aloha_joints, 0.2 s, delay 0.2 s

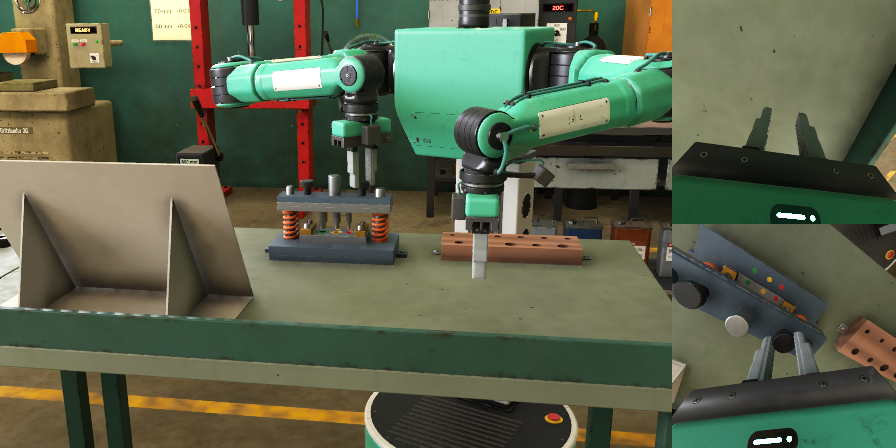R joints 88 25 -84 110 -90 95 -159, 497 -36 155, 0 1 -100, -90 44 1, 26. L joints 93 41 -99 76 94 -83 -32, 706 302 95, 0 0 -100, 92 39 0, 32. Torso joints 639. Base. Camera 1749 728 474, -80 -53 -27, -55 84 -2
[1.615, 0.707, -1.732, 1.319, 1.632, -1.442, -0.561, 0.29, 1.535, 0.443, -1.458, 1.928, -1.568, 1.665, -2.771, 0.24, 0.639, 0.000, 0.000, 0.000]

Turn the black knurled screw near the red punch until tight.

[1.615, 0.708, -1.732, 1.321, 1.632, -1.442, -0.560, 0.29, 1.535, 0.443, -1.457, 1.929, -1.568, 1.670, -2.538, 0.00, 0.639, 0.000, 0.000, 0.000]
